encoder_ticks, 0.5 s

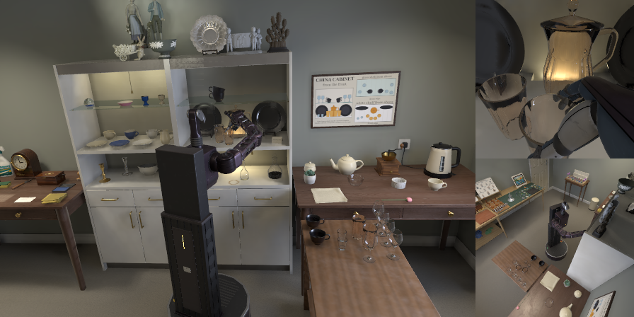R joints 98 10 -73 66 77 -59 69, 627 126 1179, -2 64 -77, 100 5 1, 74, tips 13 -6 104, 17 83 106, 3 79 106, -11 75 103, -23 77 91. Torso joints 658. Base. Camera -1327 -989 1790, 82 45 -35, 46 -89 -6
3162,2163,1216,2796,2921,1381,2836,74,13,-6,104,17,83,106,3,79,106,-11,75,103,-23,77,91,658,0,0,2048

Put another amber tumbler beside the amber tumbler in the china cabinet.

3181,2208,1243,2811,2955,1345,2802,81,12,-12,103,17,89,105,4,89,105,-11,89,103,-23,88,86,658,0,0,2048
